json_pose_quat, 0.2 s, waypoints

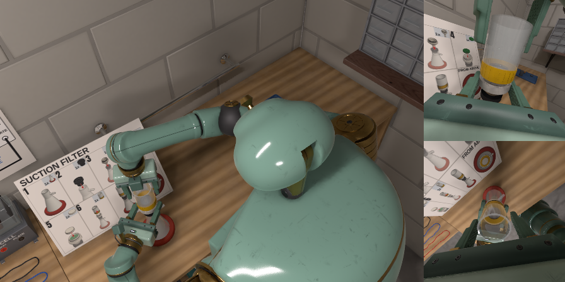R 462 73 247, 0 0 -100, -61 -79 0, 69. L 465 67 169, 44 -90 1, -90 -44 0, 57. Camera -132 327 1187, 47 -43 -77, -73 -68 -7
{"right": {"position": [0.462, 0.073, 0.247], "rotation": [0.001, 0.946, -0.324, -0.001], "gripper": 0.069}, "left": {"position": [0.465, 0.067, 0.169], "rotation": [0.375, 0.599, -0.371, 0.602], "gripper": 0.057}}

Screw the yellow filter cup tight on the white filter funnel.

{"right": {"position": [0.463, 0.073, 0.246], "rotation": [0.001, 0.996, -0.086, -0.003]}, "left": {"position": [0.466, 0.067, 0.164], "rotation": [0.373, 0.602, -0.372, 0.599], "gripper": 0.047}}
